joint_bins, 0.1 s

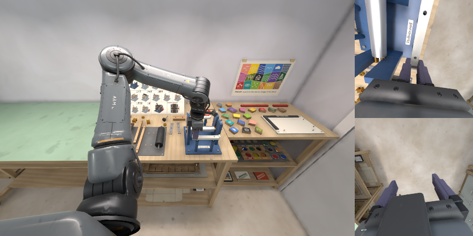R joints -18 139 35 110 -78 45 138, 420 -330 260, 0 0 -100, 0 -100 0, 94. L joints 9 129 -21 115 -64 31 -75, 321 542 140, 0 0 -100, -11 -99 0, 19. Torso joints 559. Base. Head 83 36. Camera 171 87 603, 10 80 -59, 99 -12 0

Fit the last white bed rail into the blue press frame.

128 128 128 128 128 128 128 255 128 127 128 128 128 127 128 0 128 128 128 128 128 128
